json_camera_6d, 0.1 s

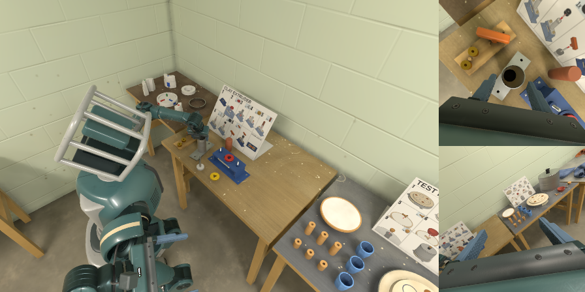R -74 269 540, 90 0 44, 26 80 -53, 110. L -106 -46 1340, 6 39 92, 98 15 -12, 65. Base. Camera 1022, 2 -72 -70
{"right": {"position": [-0.074, 0.269, 0.540], "rotation": [0.358, -0.595, -0.719, 0.261, 0.804, -0.535], "gripper": 0.110}, "left": {"position": [-0.106, -0.046, 1.340], "rotation": [0.182, -0.911, 0.370, 0.982, 0.147, -0.122], "gripper": 0.065}, "base": [0.000, 0.000, 0.000]}

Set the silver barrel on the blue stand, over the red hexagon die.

{"right": {"position": [-0.074, 0.269, 0.540], "rotation": [0.358, -0.595, -0.719, 0.261, 0.804, -0.535], "gripper": 0.110}, "left": {"position": [-0.105, -0.036, 1.363], "rotation": [0.183, -0.911, 0.369, 0.981, 0.147, -0.123], "gripper": 0.065}, "base": [0.000, 0.000, 0.000]}
